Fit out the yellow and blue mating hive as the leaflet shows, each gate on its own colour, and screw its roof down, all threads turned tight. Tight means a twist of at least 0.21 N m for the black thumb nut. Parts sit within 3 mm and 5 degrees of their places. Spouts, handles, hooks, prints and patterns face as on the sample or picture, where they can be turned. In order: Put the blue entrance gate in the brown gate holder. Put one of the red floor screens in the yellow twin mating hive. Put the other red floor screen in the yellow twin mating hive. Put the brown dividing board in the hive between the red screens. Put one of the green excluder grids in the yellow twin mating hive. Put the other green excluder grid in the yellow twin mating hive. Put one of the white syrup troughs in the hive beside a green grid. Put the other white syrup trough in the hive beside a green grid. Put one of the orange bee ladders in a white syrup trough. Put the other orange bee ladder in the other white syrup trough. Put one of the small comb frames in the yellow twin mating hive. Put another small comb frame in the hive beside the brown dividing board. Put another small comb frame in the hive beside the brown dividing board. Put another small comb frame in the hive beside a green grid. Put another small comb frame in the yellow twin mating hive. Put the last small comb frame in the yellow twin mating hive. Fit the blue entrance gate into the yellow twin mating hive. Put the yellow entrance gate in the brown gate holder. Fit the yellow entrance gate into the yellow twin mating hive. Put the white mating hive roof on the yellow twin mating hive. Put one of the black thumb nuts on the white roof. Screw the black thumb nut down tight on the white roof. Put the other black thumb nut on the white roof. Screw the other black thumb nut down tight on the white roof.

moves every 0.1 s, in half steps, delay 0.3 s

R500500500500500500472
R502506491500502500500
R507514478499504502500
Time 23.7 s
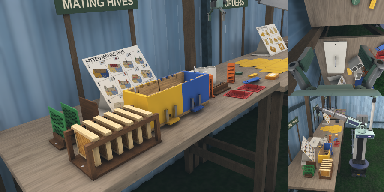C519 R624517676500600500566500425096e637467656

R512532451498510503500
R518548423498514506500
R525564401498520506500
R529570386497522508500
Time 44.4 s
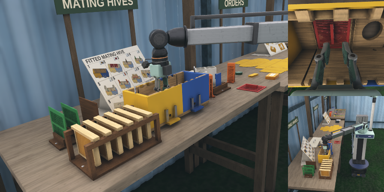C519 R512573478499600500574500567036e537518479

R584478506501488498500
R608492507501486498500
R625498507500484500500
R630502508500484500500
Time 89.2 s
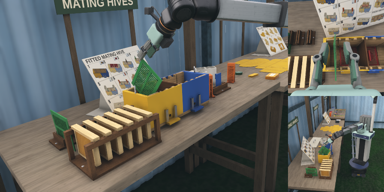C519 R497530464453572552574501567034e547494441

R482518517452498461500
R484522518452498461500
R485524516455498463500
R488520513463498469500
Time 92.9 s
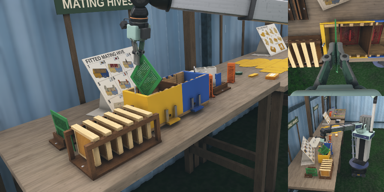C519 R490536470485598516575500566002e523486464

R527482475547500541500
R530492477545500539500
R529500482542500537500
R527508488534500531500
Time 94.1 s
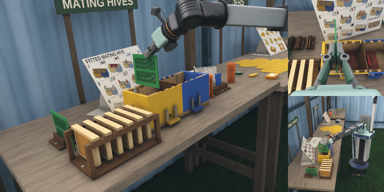C519 R500530463445555563575500566002e555503435

R499522502
R499524502
R502532501
R501544498
R500560500
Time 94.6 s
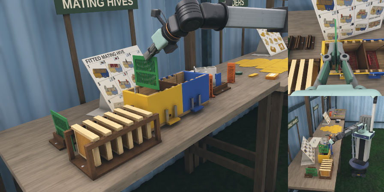C519 R500532463445555563575500566002e555504435

R500570500
R500576500
R500578500
R500578500
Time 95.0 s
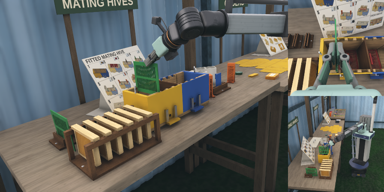C519 R500540463445555563575500566002e555513435

R501578498
R501570498
R501558498
R500540500
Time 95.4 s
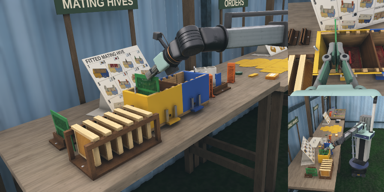C519 R500552463445555563575500566002e555522435

R500528500
R500516500
hold
hold
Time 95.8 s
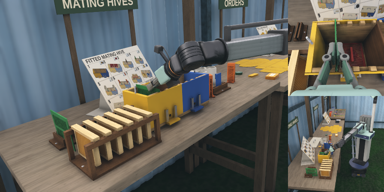C519 R500563463445555563575500566002e556532435

hold
R500500500500500500516
hold
hold
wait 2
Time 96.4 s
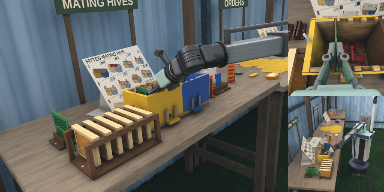C519 R500564463445555563575500566002e556532435

hold
R500490500
R500474500
R495452496500498500500
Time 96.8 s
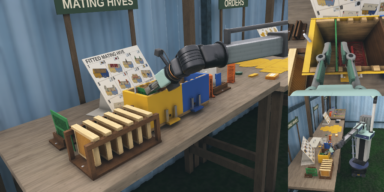C519 R500564463445555563575500566022e556532435

R486434492498494499500
R463430477496486499504
R431440458494474501500
R402458441493464502500
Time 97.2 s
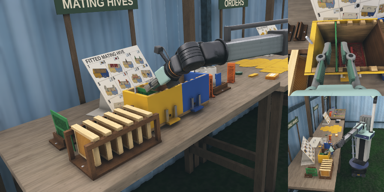C519 R500561463444555563575500566022e556529435

R383476429492456504500
R377486424494452505500
R375490420496450509500
R375492420498450513500
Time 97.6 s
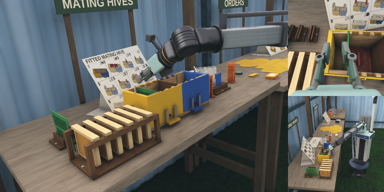C519 R488550456436557552564503577026e547519433

R373494419500450517500
R374494422501452518500
R373492419501454521500
R375492420505454524500
